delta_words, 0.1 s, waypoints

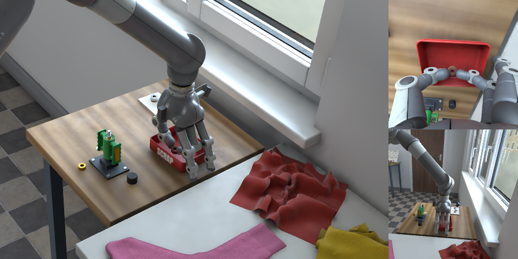R 36 983 1210, 0 100 0, 69 0 -73, 14, tips 0 -21 158, 30 95 176, 0 16 160, -30 94 176. Base. Camera 1007, 5 60 80, 100 -8 0

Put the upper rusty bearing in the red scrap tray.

R up 8 tipaway 0 open 6t500496500i500500500m500504500r500500500 B500500500
